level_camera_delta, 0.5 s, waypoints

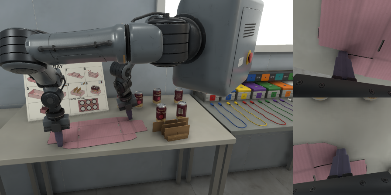R -83 493 978, 13 96 26, 93 -21 30, 0. L -360 499 731, 0 100 0, 95 0 30, 0. Base. Camera 511, 1 36 93, 100 -2 0

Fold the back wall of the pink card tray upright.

R468499528500478500500 L522499480500477500501 B500500500
